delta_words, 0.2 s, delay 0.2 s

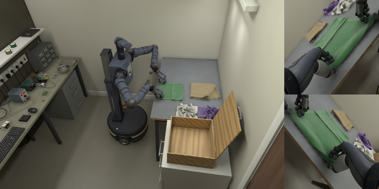R 77 1500 1618, 1 100 0, 99 -1 17, 20, tips 16 30 124, 21 64 126, 4 66 126, -13 61 122, -27 63 109. L 123 1498 1850, 1 100 -1, -86 2 51, 19, tips 15 -31 124, 21 -65 126, 4 -66 126, -13 -62 121, -27 -62 109. Base. Camera 1517, -4 67 74, 100 7 0

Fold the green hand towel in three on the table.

R left 3 down 4 near 1 tipleft 1 close 18t499506500i500496499m500500499r500492500l500492500 L left 3 down 5 away 2 tipaway 1 tipleft 1 close 18t500493500i500502499m500500499r500508500l500510500 B500500500
